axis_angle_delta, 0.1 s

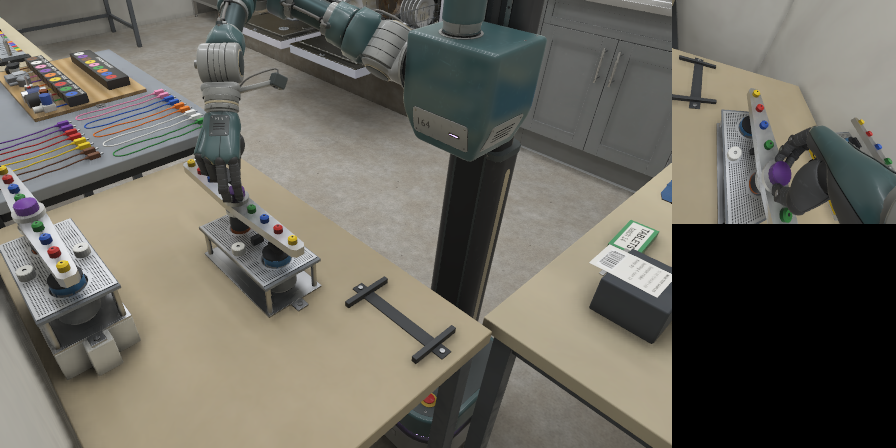R 477 -144 961, -1 0 -100, 65 76 -1, 25, tips 12 27 124, 25 66 125, 6 68 125, -10 42 56, -22 42 51. Base. Camera 834 558 1458, -52 -61 -60, -76 65 -1

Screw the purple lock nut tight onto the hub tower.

position: 0.0 0.1 0.1; rotation: -0.03 0.00 -1.00 18.0; gripper: 1.0; thumb: 0.9 2.8 -1.0; index: -0.3 -1.3 -0.4; middle: 0.0 -1.5 -0.6; ring: 0.0 0.2 -0.1; little: 0.0 0.0 0.0
base: 0.0 0.0 0.0
